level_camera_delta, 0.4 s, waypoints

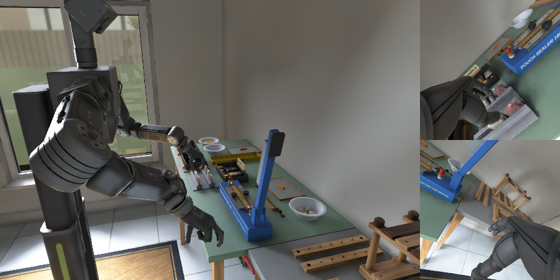R -29 510 625, 0 100 0, 100 0 -10, 74, tips 13 -4 105, 20 83 106, 6 83 105, -9 34 55, -18 33 50. L -73 554 1213, 0 100 0, -97 0 -25, 20, tips 13 -23 104, 20 -56 105, 5 -55 105, -8 -33 56, -18 -33 50. Base. Camera 652, -1 32 95, 100 2 0

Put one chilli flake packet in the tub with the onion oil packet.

R500500500500500500499t500500500i500500500m500500500r500500499l500500500 L503521483500500500499t500500500i500501500m500500500r500500501l500500500 B500500500
